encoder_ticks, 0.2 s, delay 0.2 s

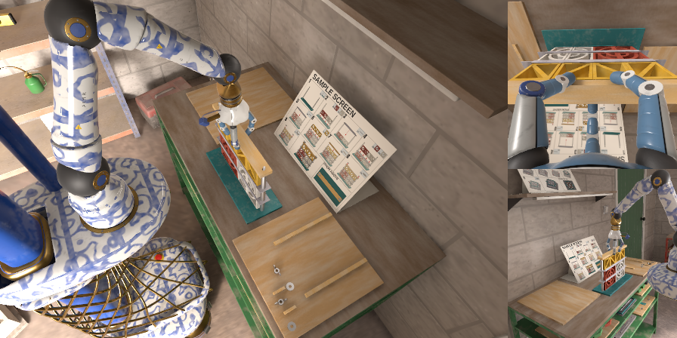R joints -36 19 -38 114 15 47 -69, 478 24 246, 8 -1 -100, 52 86 3, 56, tips 0 -37 147, 34 19 147, -27 16 148. Torso joints 583. Base. Camera 202 -577 992, 28 51 -81, 88 -48 0
1633,2269,1613,3347,2221,2577,1267,56,0,-37,147,34,19,147,-27,16,148,583,0,0,2048

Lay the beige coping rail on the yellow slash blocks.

1637,2275,1618,3352,2227,2568,1263,41,0,-31,145,27,21,146,-11,6,142,583,0,0,2048
